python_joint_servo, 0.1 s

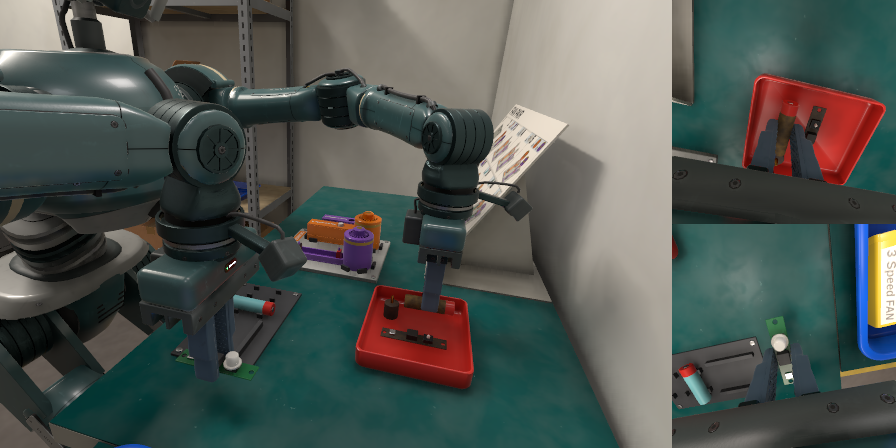R joints 112 61 -108 129 -81 85 -114, 348 -227 852, 0 0 -100, 0 -100 0, 17. L joints 98 -2 -101 53 103 -86 54, 547 -33 845, 0 -1 -100, 1 -100 1, 16. Torso joints 255. Base. Camera 529 -477 1114, -23 90 -37, 96 27 4
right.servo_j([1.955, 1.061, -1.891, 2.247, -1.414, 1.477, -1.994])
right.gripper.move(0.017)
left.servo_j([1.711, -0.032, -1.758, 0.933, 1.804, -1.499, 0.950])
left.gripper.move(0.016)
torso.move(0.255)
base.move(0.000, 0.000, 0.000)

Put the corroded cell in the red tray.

right.servo_j([1.954, 1.062, -1.892, 2.248, -1.416, 1.476, -1.995])
right.gripper.move(0.013)
left.servo_j([1.692, -0.019, -1.775, 0.965, 1.794, -1.463, 0.965])
left.gripper.move(0.009)
